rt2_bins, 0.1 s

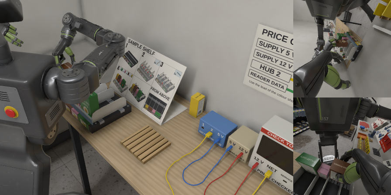R 367 -15 230, -23 -34 -91, -81 59 -1, 39, tips 15 19 124, 24 73 126, 6 74 125, -10 42 56, -22 42 51. L 478 308 287, 54 -39 -74, 57 82 -1, 69, tips 15 -5 124, 24 -89 125, 6 -89 125, -10 -40 66, -22 -39 60. Base. Camera -616 -603 887, 78 17 -61, 21 -98 0

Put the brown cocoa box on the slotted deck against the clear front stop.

0 128 128 128 129 128 129 190 128 128 128 128 128 128 128 128 128 128 128 128 128 128 128 128 128 128 128 128 128 71 128 128 128 128 128 128 128 128 128 128 128 128 128 128 128 128 128 128
